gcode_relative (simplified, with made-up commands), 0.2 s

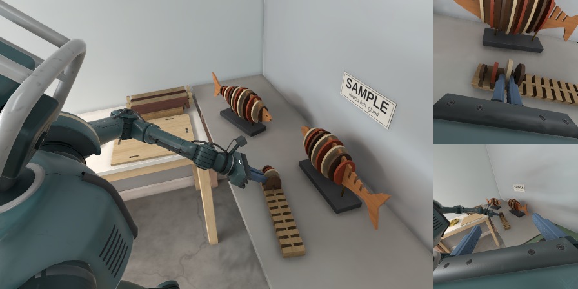R 333 -407 316, 53 84 -8, 84 -53 -2, 110. L 554 185 49, 80 -27 -54, -32 -95 0, 6. Base. Camera 204 -372 681, 27 75 -60, 91 -40 -8

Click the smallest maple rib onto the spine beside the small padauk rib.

T2 G91 G1 X0.0 Y0.0 Z5.1 A0.0 B0.0 C0.0 S0.2
